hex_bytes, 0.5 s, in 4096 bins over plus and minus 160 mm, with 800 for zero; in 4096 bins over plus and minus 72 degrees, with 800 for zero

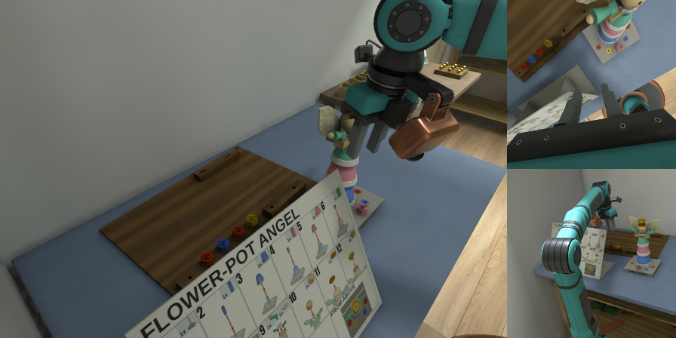R 193 298 482, -5 99 13, 90 -1 43, 34. Base. Camera 586, 0 58 81, 100 -1 0

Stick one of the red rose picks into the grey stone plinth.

9902A29987FF5D77E4AFF800800800
